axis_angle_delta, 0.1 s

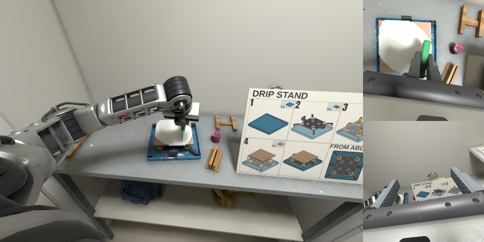R 397 -179 585, 86 48 -19, 49 -87 0, 110. L 502 290 142, 49 21 -85, 40 -92 0, 13. Base. Head 33 38. Camera 112 47 501, 66 43 -61, 55 -84 0

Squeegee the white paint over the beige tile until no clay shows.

left position: 0.4 0.6 0.0; rotation: 0.00 0.01 1.00 9.5; gripper: 0.0
base: 0.0 0.0 0.0
head: -0.1 -0.1
